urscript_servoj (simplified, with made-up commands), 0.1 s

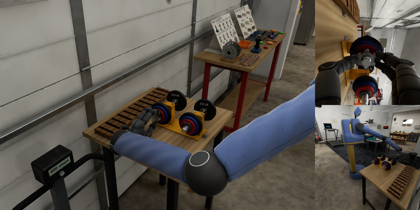R joints 67 10 106 74 34 67 -35, 326 -924 108, -94 -33 0, -1 2 100, 42, tips 0 -34 175, 15 30 176, -15 31 176. Torso joints 739. Base. Camera 985 -23 831, -52 -69 -50, -80 60 1
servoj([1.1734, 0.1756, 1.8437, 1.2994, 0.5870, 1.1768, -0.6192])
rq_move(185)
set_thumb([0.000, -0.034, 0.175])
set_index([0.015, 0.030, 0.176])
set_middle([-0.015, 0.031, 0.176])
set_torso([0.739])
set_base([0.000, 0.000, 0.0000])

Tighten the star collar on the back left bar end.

servoj([1.2018, 0.1727, 1.8913, 1.3191, 0.4654, 1.1795, -0.3963])
rq_move(211)
set_thumb([0.000, -0.016, 0.170])
set_index([0.015, 0.015, 0.173])
set_middle([-0.015, 0.015, 0.173])
set_base([0.000, 0.000, 0.0005])
